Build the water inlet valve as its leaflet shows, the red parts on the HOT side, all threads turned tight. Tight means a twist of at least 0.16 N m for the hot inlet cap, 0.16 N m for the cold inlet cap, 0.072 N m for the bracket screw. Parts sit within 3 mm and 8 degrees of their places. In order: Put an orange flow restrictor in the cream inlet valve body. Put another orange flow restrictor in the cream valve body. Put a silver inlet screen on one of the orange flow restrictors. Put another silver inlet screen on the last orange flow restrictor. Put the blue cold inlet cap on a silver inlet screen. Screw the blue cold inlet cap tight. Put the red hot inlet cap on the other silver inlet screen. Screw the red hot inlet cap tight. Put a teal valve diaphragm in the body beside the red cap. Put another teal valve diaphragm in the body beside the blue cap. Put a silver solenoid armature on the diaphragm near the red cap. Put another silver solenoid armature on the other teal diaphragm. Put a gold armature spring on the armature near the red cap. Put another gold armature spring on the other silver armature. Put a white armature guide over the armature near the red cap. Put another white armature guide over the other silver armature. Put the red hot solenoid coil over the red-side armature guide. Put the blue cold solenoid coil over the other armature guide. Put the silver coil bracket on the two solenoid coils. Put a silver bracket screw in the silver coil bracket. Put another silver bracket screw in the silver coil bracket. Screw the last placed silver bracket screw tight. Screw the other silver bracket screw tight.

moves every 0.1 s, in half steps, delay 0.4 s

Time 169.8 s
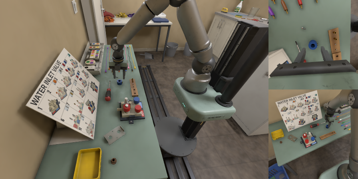C542 R479629421500600500600500492052e546510408

hold
R500510500
R500518500
R500518500
R500514500
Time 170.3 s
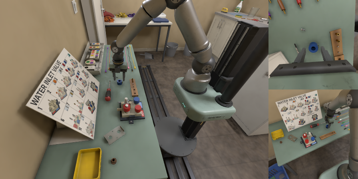C542 R479633421500600500600500492052e544512408

R500508500
hold
hold
R500500500500500500480
hold
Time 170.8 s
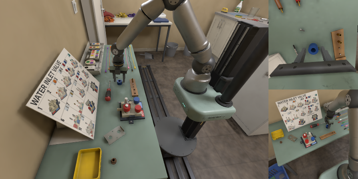C542 R479636421500600500600500492052e542513408

hold
R500500500500500500495
hold
hold
R500484497500498500500
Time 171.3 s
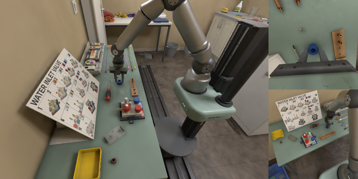C542 R479637421500600500600500492035e541513408

R501464494
R505442483500496500500
R509426467500494500500
R516426443502492499500
R521436424502490499500
R523452411500490500500
R526466405500490500500
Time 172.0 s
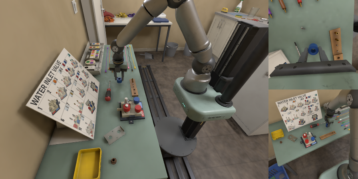C542 R479629419500600500600500493035e546510407

R527478400499490498500
R527484400499490498500
R526488405500492500500
R525494410500492500500
R522500423500494500500
